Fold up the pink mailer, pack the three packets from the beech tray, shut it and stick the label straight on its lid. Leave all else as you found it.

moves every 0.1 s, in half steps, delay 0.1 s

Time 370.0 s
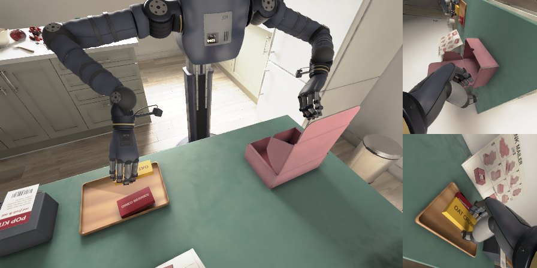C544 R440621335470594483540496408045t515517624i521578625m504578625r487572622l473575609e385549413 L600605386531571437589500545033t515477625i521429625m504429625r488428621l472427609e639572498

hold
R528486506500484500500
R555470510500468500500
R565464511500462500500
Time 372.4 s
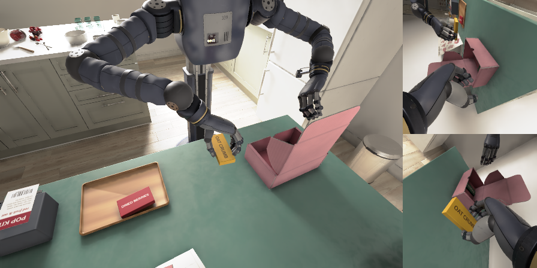C544 R515608346514594469595496532045t515517624i521578625m504578625r487573622l473574609e414559383 L600605386531571437589500545033t515477625i521429625m504429625r488428621l472427609e640573498

R592500535500494500500
R599500540e575500468
R599500536e581498470
R601502520t500511499e588504475
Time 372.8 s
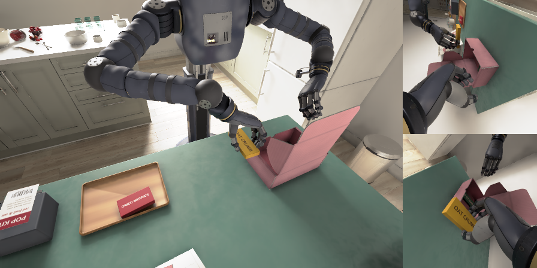C544 R535608353517594471591496541045t515517624i521578625m504578625r487573622l473574609e430561376 L600605386531571437589500545033t515477625i521429625m504429625r488428621l472427609e639573498

R600504502e596506479
R594508477
R577518462
R544534471
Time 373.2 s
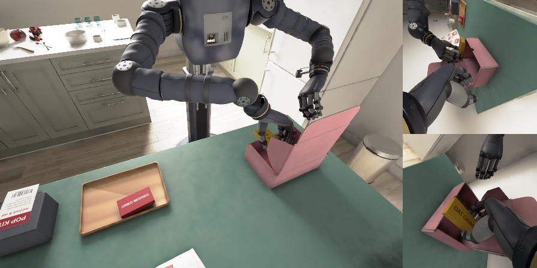C544 R557609354517594471591496540045t514517624i521578625m504578625r487573622l473574609e451562371 L600605386531571437589500545033t515477625i521429625m504429625r488428621l472427609e639573498

R513548487
R496556496
R496552500
R500532500
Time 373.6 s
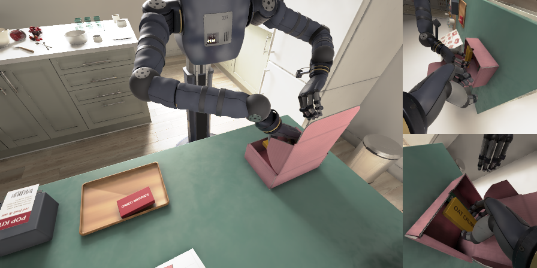C544 R563619350517594471591496541045t514517624i521578625m504578625r487573622l473574609e458568372 L600605386531571437589500545033t515477625i521429625m504429625r488428621l472427609e640573498

hold
hold
hold
hold
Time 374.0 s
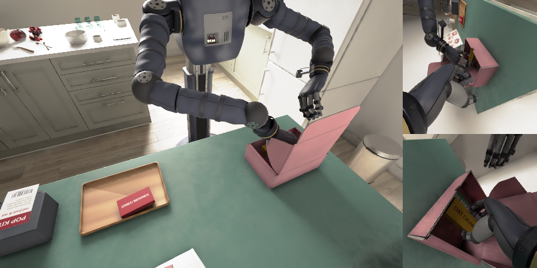C544 R563623350517594470591496541045t514517624i521578625m504578625r487573622l473574609e458570373 L600606386531571437589500545033t515477625i521429625m504429625r488428621l472427609e640573498

hold
R500524500
R500546498e506516506
R500546500
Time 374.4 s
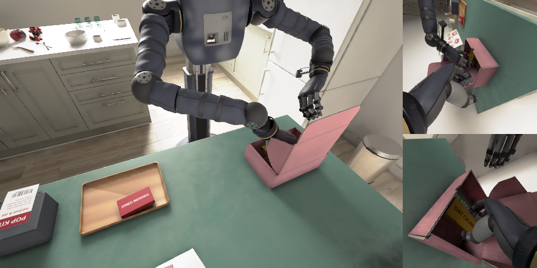C544 R563625350517594470591496540045t514517624i521578625m504578625r487573622l473574609e458571374 L600605386531571437589500545033t515477625i521429625m504429625r488428621l472427609e640573498

R498534500t500509499i500495500m501497500
R498518500t500503500i500498500m500499500
R500504500t500499500i500501500m500501500r500501500l500501500
Rt500498500i500502500m500502500r500502500l500503500
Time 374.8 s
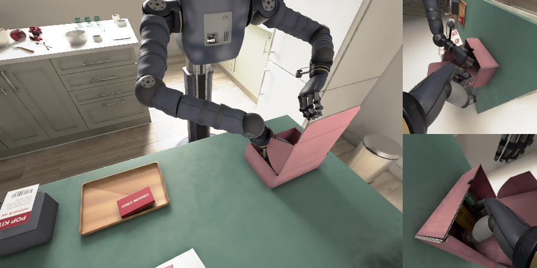C544 R563633349517594470591496541046t514517624i521578626m504578625r487573622l473574609e459574375 L600605386531571437589500545033t515477625i521429625m504429625r488428621l472427609e639572498

Rt501497500i500504500m500503500r500504500l500504500
Rt501496500i500505500m500504500r500505500l500505500
Rt501495500m500503500
Rt501495500i500503500m500501500
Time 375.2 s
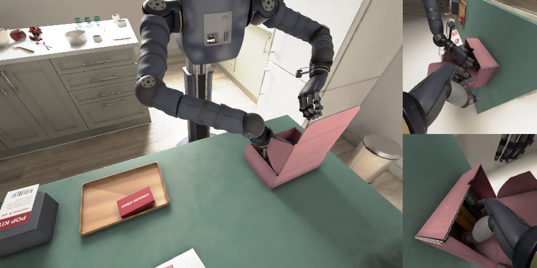C544 R563633350517594470591496541051t513515624i521581625m504582625r487577622l473579609e460574375 L600605386531571437589500545033t515477625i521429625m504429625r488428621l472427609e639572498

Rt501495500
hold
R498496502
R493460513t502497500
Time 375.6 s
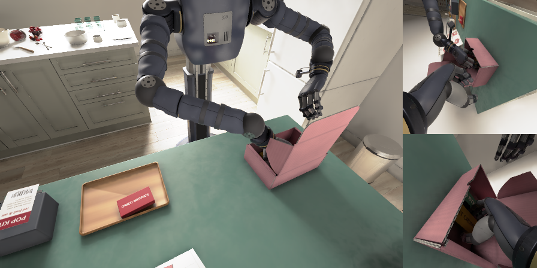C544 R563633350517594470591496541057t513511624i521584625m504583625r487578622l473580609e460574375 L600605386531571437589500545033t515477625i521429625m504429625r488428621l472427609e639572498

R488422527i500499500r500503500l500503500
R485404533t500501500r500505500l500504500
R479410532l500504500e467450487
R452442520500508502500i500499500
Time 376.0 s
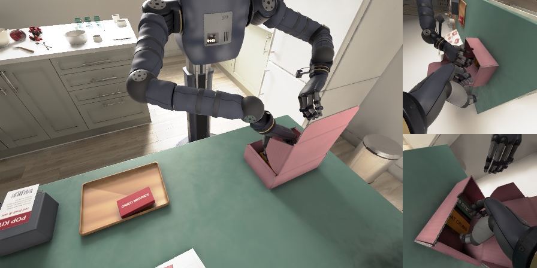C544 R561619354517594470591496540059t515509624i521584625m504583625r487581622l473583609e454567373 L600605386531571437589500545033t515477625i521429625m504429625r488428621l472427609e639572498

R421476508500516504500t500501500
R408490501500518506500
R406492497500518506500t500496500i500504500m500504500r500504500l500504500
R409492485500526502500t500494500i500506500m500506500r500506500l500506499
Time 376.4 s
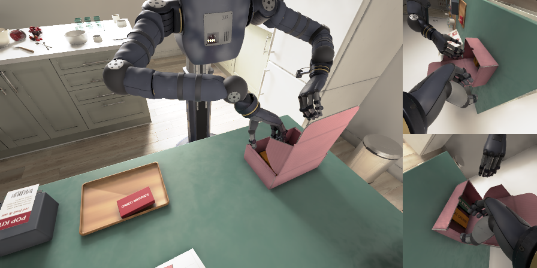C544 R546610357512594468595499531057t515510624i521583625m504583625r487583622l473585609e439561373 L600606386531571437589500545033t515477625i521429625m504429625r488428621l472427609e639572498

R412494471500534500500
R413498463500536500500
R411502461500538500500l500499500
R411506461500538500500l499500500e437490533
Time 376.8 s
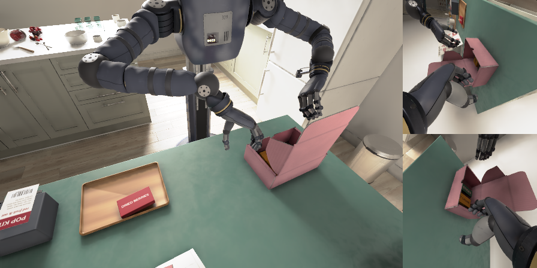C544 R525609351504594466600499508068t514505624i521589625m504588625r487589622l473591608e422559379 L600605386531571437589500545033t515477625i521429625m504429625r488428621l472427609e639572498

R411510463500538500500e443488534
R411512463500538500500l500501500
R413514461500536500500
R413512461498536500500
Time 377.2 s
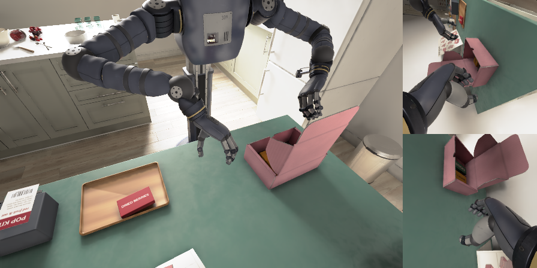C544 R505611342494594466598499479069t515504624i521589625m504588625r487589622l472591608e408557387 L600605386531571437589500545033t515477625i521429625m504429625r488428621l472427609e639572498

R411512461498538500500
R411512463500538500500
R411514461500538500500
R411514461498538500500
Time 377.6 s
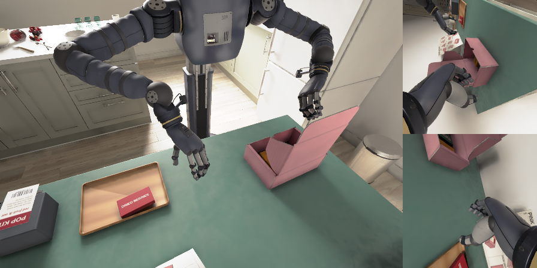C544 R485614334485594469588498452069t515504624i521589625m504588625r487589622l473591608e399556394 L600605386531571437589500545033t515477625i521429625m504429625r488428621l472427609e639572498

R411512461498536500500
R411512461500536498500
R411512461500538498500
R411514461500538500500
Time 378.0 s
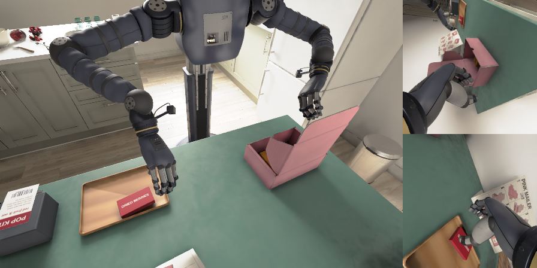C544 R464617325478594474570497429069t515504624i521589625m504588625r487589622l473591608e394555400 L600605386531571437589500545033t515477625i521429625m504429625r488428621l472427609e639572498

R419512464498534500500
R452506478498522500500e496492504
R485502493
R500498500500500502500
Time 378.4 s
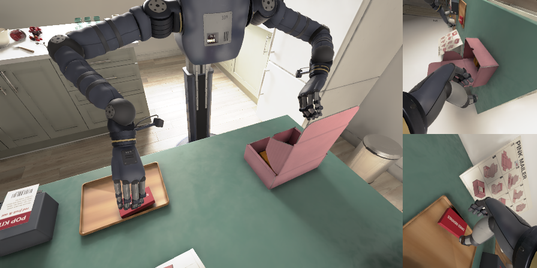C544 R448619318473594480551496414069t515504624i521589625m504588625r487589622l473591608e392554402 L600605386531571437589500545033t515477625i521429625m504429625r488428621l472427609e639572498

hold
hold
R510530503
R518556505500502500500
